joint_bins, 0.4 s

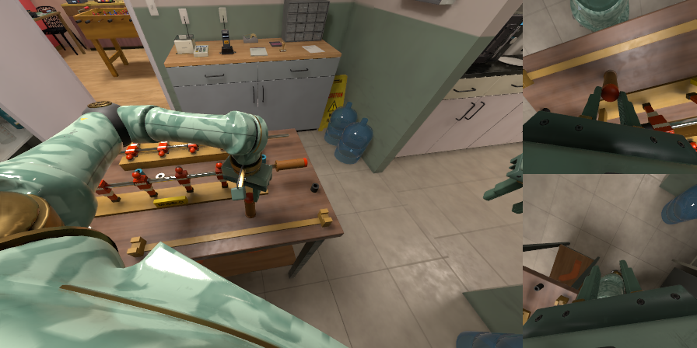R joints 108 60 -99 101 120 -103 89, 507 -345 212, 18 -5 -98, -28 -96 0, 35. L joints 77 48 -81 130 116 -115 123, 350 176 110, 0 0 -100, -9 100 0, 30. Torso joints 372. Base. Head 25 50. Camera 124 33 524, 58 27 -77, 43 -91 0

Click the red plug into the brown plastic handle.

128 128 128 128 128 128 128 82 135 129 128 130 137 126 131 59 128 128 128 128 128 128
